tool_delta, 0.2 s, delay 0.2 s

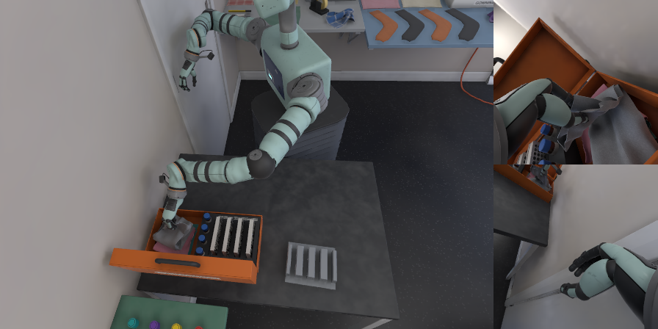R -312 788 1021, 0 100 0, -68 0 -74, 24, tips 13 21 105, 18 57 105, 4 58 105. L -335 914 418, -6 97 -22, 24 22 94, 0, tips 14 -30 106, 18 -42 105, 5 -39 106. Base. Camera 1010, -6 80 59, 100 8 0

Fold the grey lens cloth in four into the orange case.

R500500500500500500501t500500500i500500500m500501500 L500510509498499500500t502475490i498514494m499508495 B500500500
